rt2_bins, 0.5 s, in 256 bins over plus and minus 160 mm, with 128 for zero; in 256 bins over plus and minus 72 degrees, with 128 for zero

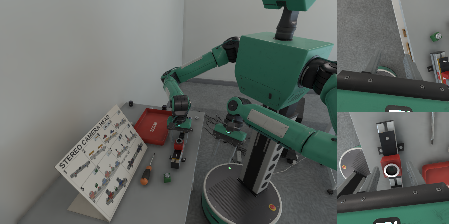R 540 -87 112, 3 3 -100, 72 -70 0, 59. L 494 152 185, 40 16 -90, 36 -93 0, 50. Base. Camera 946 518 744, -42 -73 -54, -86 50 -1

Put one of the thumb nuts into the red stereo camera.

0 160 131 179 154 103 136 118 128 128 128 128 128 128 139 128 128 128
